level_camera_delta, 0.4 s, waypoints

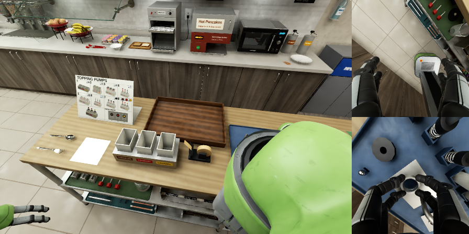R 472 743 395, 1 100 0, 76 -1 65, 20, tips 20 -17 145, 18 18 145, -18 17 145, -18 -18 145. L -512 614 94, 0 100 0, 82 0 57, 126, tips 18 74 147, 18 -74 147, -18 -74 147, -18 74 147. Base. Head -35 45. Camera 804, 0 71 71, 100 0 0

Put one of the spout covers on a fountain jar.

R490337513499488500485t499520491i500471485m500472486r500528486 L500500500 B500500500
